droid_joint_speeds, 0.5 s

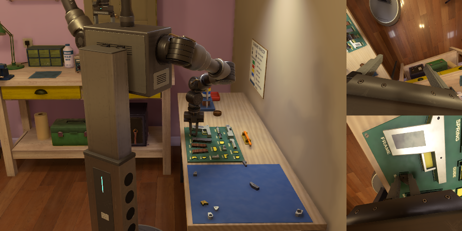R joints 66 11 -107 79 -64 -18 -52, 469 -99 17, 0 0 -100, 48 -88 0, 22. L joints -4 139 22 117 -74 49 135, 366 430 578, 0 0 -100, 0 100 0, 110. Torso joints 867. Base. Camera -1204 -1049 863, 78 51 -36, 54 -84 0

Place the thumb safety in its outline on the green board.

[0.00, 0.00, 0.00, -0.01, 0.00, 0.00, -0.01, 0.67, 0.00, 0.00, 0.00, 0.00, 0.00, 0.00, 0.00, 0.00, 0.000, 0.000, 0.000, 0.000]
